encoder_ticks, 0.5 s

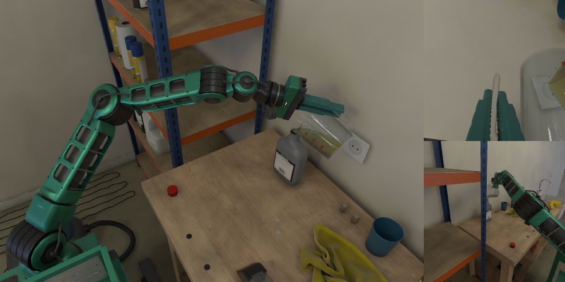R joints 60 52 -87 69 -22 10 -22, 29 -933 374, -59 -78 -23, 30 5 -95, 9. Camera -424 -280 924, 65 -35 -68, -50 -87 -2
2727,2643,1053,2838,1792,2163,1795,9

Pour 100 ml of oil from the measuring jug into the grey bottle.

2721,2645,1049,2841,1799,2160,1791,0
